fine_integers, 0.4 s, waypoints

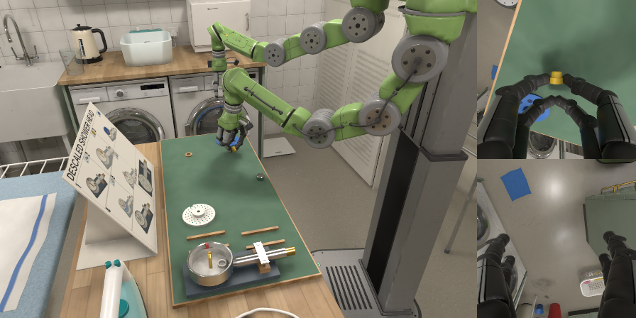R 580 -563 85, 0 0 -100, 0 100 0, 126, tips 18 -74 147, 18 74 147, -18 74 147, -18 -74 147. L 541 -84 44, 10 -11 -99, 74 67 0, 14, tips 18 14 146, 18 -15 146, -18 -7 146, -18 4 146. Base. Camera 524 994 653, -1 -85 -53, -100 3 -2
58020,-56273,8548,-3,-31392,-45,12610,1842,-7384,14667,1842,7364,14674,-1842,7364,14673,-1842,-7365,14673,54113,-8382,4446,12093,27449,-938,1370,1842,1436,14599,1842,-1534,14602,-1842,-714,14608,-1842,405,14634,0,0,0

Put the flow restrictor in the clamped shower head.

57980,-56228,8599,-1,-31404,-29,12610,1842,-7381,14668,1842,7362,14675,-1842,7362,14675,-1842,-7362,14675,54312,-7683,5110,6639,25857,-1580,0,1842,569,14231,1842,-328,14131,-1842,525,14058,-1842,-889,13989,18,0,0
